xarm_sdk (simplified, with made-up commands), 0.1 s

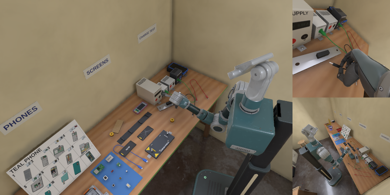R 433 -312 47, 6 0 -100, -15 -99 -1, 0, tips 18 37 106, 19 52 108, 7 44 67, -10 42 59, -21 41 54. Base. Camera 211 694 1226, 29 -63 -72, -93 -35 -7
arm.set_servo_cartesian([432.7, -312.2, 47.4, -179.4, -3.3, -8.8])
arm.set_gripper_position(0)
arm.move_thumb(17.6, 36.9, 106.2)
arm.move_index(19.5, 51.9, 108.0)
arm.move_middle(6.5, 44.0, 66.6)
arm.move_ring(-9.6, 41.8, 59.2)
arm.move_little(-21.4, 40.7, 53.7)
base.move(0.0, 0.0, 0.0)

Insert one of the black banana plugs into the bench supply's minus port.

arm.set_servo_cartesian([443.7, -314.3, 41.1, -179.4, -3.3, -21.8])
arm.set_gripper_position(3)
arm.move_thumb(18.6, 41.8, 103.7)
arm.move_index(20.3, 47.7, 105.2)
arm.move_middle(6.5, 44.0, 65.9)
arm.move_ring(-10.1, 41.9, 58.5)
arm.move_little(-21.2, 40.8, 52.8)
base.move(0.1, -0.1, 0.0)
